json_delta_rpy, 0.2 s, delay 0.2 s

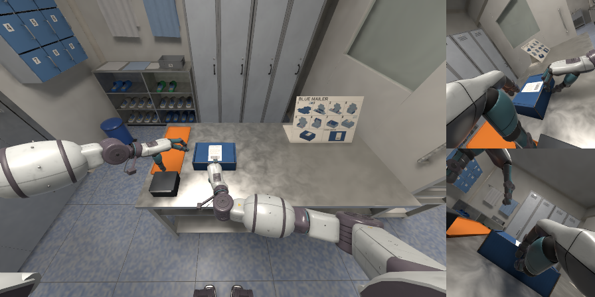R 580 54 864, 69 10 -72, 71 10 70, 3, tips 21 46 153, 30 70 154, 6 70 154. L 579 236 963, 20 -27 -94, -62 71 -34, 119, tips 21 14 151, 30 -130 154, 6 -130 154. Base. Head 0 48. Camera 126 0 1534, 67 0 -74, 0 -100 0

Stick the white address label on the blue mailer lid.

{"right": {"position": {"x": 16.3, "y": 0.2, "z": -5.0}}, "left": {"position": {"x": -15.4, "y": 15.0, "z": -3.7}, "rotation": {"roll": 4.2, "pitch": 1.5, "yaw": -8.9}}}
